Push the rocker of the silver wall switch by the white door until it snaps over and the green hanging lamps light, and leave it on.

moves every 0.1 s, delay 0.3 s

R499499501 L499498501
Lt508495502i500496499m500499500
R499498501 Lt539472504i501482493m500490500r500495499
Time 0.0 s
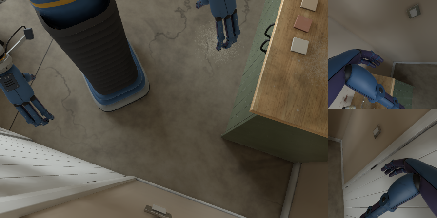C577 R409694302500600500543500410116t515473639i523611642m506611642r489611637e275642316 L532674349500600500456500590116t515527639i523389642m506389642r489389637e551623490

Lt567433490i502471487m499466495r498480496
Lt562400465i503460475m499458490r495466488
Lt517389446i502475483m498458482r493460480
Lt483419455i501487489m499474483r495475484
Li501492491m499488489r497488490
Lt486488495i501496496m500499498r499494494
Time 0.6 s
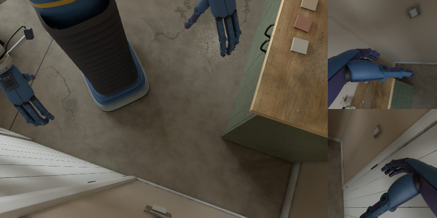C577 R409694302500600500543500410116t515473639i523611642m506611642r489611637e275642316 L532674348500600500456500590079t592444619i526351623m505350635r486360630e551623490

Lt492503507i502508507m500540523r500512510
Lt488512516i503519517m501608515r504568526
Lt480520519i502534524m501631460r508623495
Lt474520513i502526517m501590426r508610439
Lt480515507r504558422
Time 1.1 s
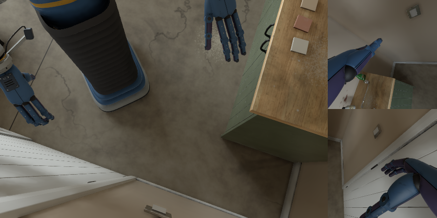C577 R409694302500600500543500410116t515473639i523611642m506611642r489611637e275642316 L532674348500600500456500590007t563388593i529351623m505381647r483363632e551623490

Lt488507501i500509504
Lt496504501m500500492r501499486
Lt498501499m500498494r500499496
L500499502497500501500t499501501
L501500504493500502500t499500500
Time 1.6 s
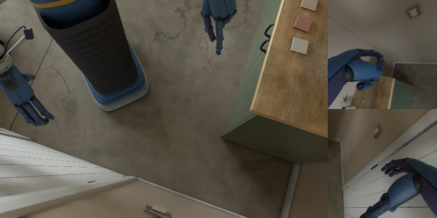C577 R409694302500600500543500410116t515473639i523611642m506611642r489611637e275642316 L532674348500600500456500590000t536409606i530380641m506471573r491472563e551623490

L505503509489500503500
L510506513485500504500
L514511515483500505500
L516514516482500506500
L515515514484501505500e527575527
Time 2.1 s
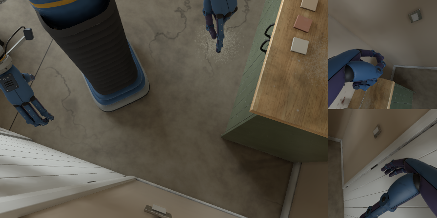C577 R409694301500600500543500410116t515473639i523611642m506611642r489611637e275643316 L533675350497599488456509589000t534410607i530382642m506469568r491472561e558635500

L512515511487501504500e521568520
L510514509489500503500
L508514507490500503500
L507515504492500502500
L505515501493500502500
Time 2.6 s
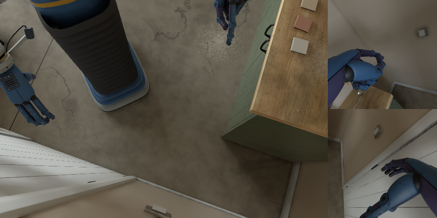C577 R410693302500600500543500410116t515473639i523611642m506611642r489611637e275643316 L541683355487591460455531584000t534410607i530382642m506469568r491472561e571673512

L505515500493500502500e511585477
L505515499493500502500e505581478
L505518498493500502500e498573481
L502527489489500503500e491578483
L498537477484500504500
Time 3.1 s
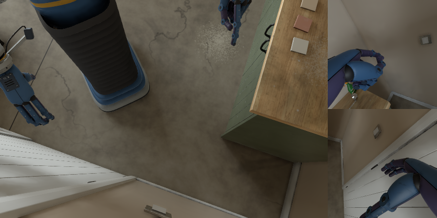C577 R410694302500600500543500410116t515473639i523611642m506611642r489611637e275643316 L545691355483583447454541579000t534410607i530382642m506469568r491472561e578720504

L492539467482500505500
L487535462482500506500
L483532459482500505500
L481529457482500505500e466576457
L478525456483500505500e462572453
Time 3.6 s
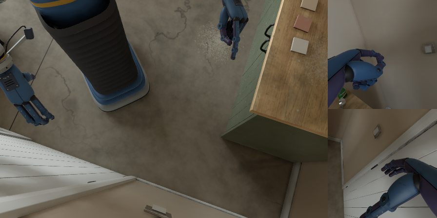C577 R410693302500600500543500410116t515473639i523611642m506611642r489611637e275642316 L544709341477563426449557564000t534410607i530382642m506469568r491472561e570761492

L477523456485500504500e456568449
L476521455489500503500
L475520454492500502500
L475518454
L475517454
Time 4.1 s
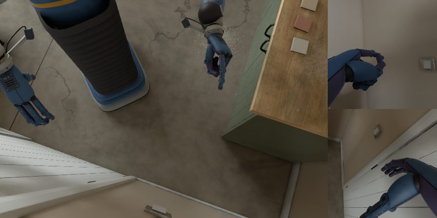C577 R410694302500600500543500410116t515473639i523611642m506611642r489611637e275643316 L534721319473539412445568548000t534410607i530382642m506469568r491472561e550797467

L475515454
L475514454
L475514455
L474513455
L474513454
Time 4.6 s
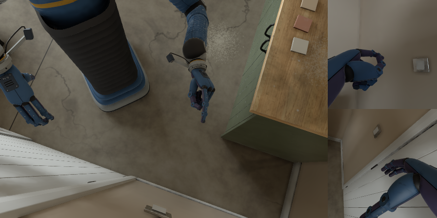C577 R409694301500600500543500410116t515473639i523611642m506611642r489611637e275642316 L521731293472535410444570544000t534410607i530382642m506469568r491472561e533811440

L474513454e469506460
L474512455e469504462
L475511456e468502463
L477510459e473499467
L480509464e488494473
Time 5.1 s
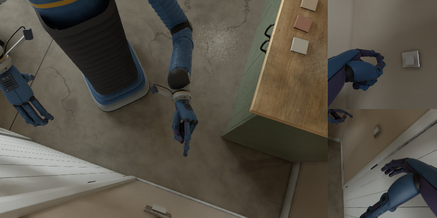C577 R409694301500600500543500410116t515473639i523611642m506611642r489611637e275642316 L507739267472535410444570545000t534410607i530382642m506469568r491472561e516815418

L484506473e493494480
L489504482e491497485
L495500492
L499499499
hold
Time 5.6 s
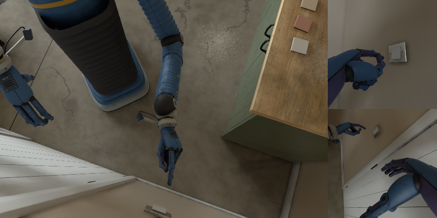C577 R409694301500600500543500410116t515473639i523611642m506611642r489611637e275642316 L495745247472535410444570544000t534410607i530382642m506469568r491472561e508813404

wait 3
L501497502
L501496503
hold
L501498502
hold
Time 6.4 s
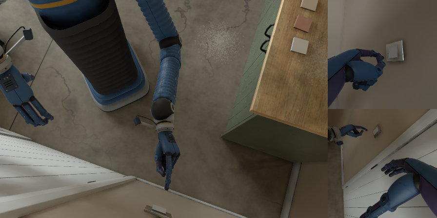C577 R409694301500600500543500410116t515473639i523611642m506611642r489611637e275642316 L495745246472535410444570544000t534410607i530382642m506469568r491472561e507813404

hold
L496495491
L492492480
L490491475
L491493477
L493496483
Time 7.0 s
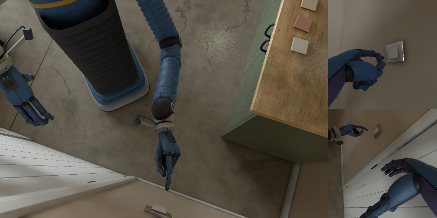C577 R409694302500600500543500410116t515473639i523611642m506611642r489611637e275642316 L493743241472535410444570544000t534410607i530382642m506469568r491472561e505811400

L497497489
L498498493
L498498494
L498499494
L498499494
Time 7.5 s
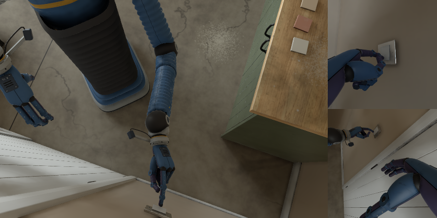C577 R409694301500600500543500410116t515473639i523611642m506611642r489611637e275642316 L490742233472535410444570544000t534410607i530383642m506469568r491472561e501809392

hold
hold
hold
R501499501
L499500498503502500500i502496499
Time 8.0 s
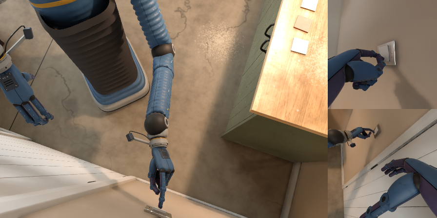C577 R409694302500600500543500410116t515473639i523611642m506611642r489611637e275642316 L490741231473532409443571542000t534410607i528385643m506469568r491472561e497809391

L503500509i503496499
L508499523i503495499e527500517
L512498539i500499500e529505528
L512497548i499501500e531507536
R501497504 L509497550e527507538
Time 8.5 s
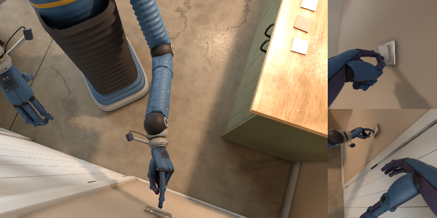C577 R409694301500600500543500410116t515473639i523611642m506611642r489611637e275642316 L491742235473533410443570543000t534410607i531381642m506469568r491472561e501810394

L506498546e520508535
L504499536
L503499526
L501498514
hold
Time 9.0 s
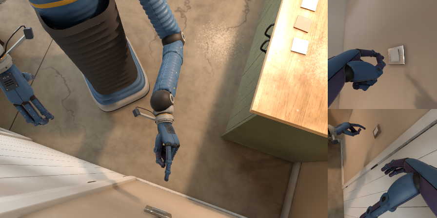C577 R409693302500600500543500410116t515473639i523611642m506611642r489611637e275642316 L495742257472534410444570544000t534410607i530382642m506469568r491472561e512815413

hold
hold
hold
hold
hold
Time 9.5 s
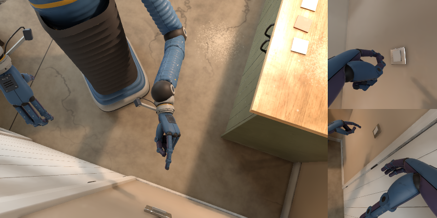C577 R409694301500600500543500410116t515473639i523611642m506611642r489611637e275642316 L495742261472534410444570544000t534410607i530382642m506469568r491472561e513815415

hold
hold
hold
L501498502
hold
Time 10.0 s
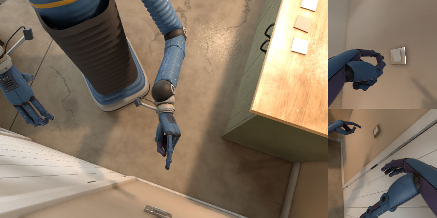C577 R409694301500600500543500410116t515473639i523611642m506611642r489611637e275642316 L495742262472534410444570544000t534410607i530382642m506469568r491472561e513815415

hold
hold
hold
hold
hold
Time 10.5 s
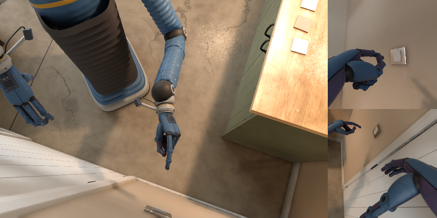C577 R409694301500600500543500410116t515473639i523611642m506611642r489611637e275642316 L495742262472534410444570544000t534410607i530382642m506469568r491472561e513815415

done
